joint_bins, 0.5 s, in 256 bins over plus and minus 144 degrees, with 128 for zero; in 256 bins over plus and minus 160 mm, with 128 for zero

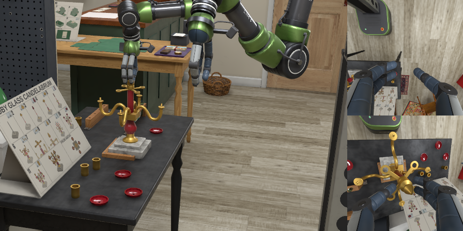R joints -19 44 40 -21 -94 -71, 666 -16 1017, -4 30 -95, 1 96 30, 34, tips 0 -27 145, 12 25 146, -12 25 147. L joints 44 6 129 -24 -103 -151, 343 524 1186, 1 -3 -100, 9 100 -3, 34, tips 0 26 146, 12 -25 146, -12 -25 147. Torso joints 823. Base. Camera 170 1724 1491, 18 -93 -32, -98 -20 3

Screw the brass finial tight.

128 129 127 128 134 115 70 128 128 128 128 128 128 128 128 128 128 128 128 128 128 128 69 128 128 128 128 128 128 128 128 128 128 128 128 128
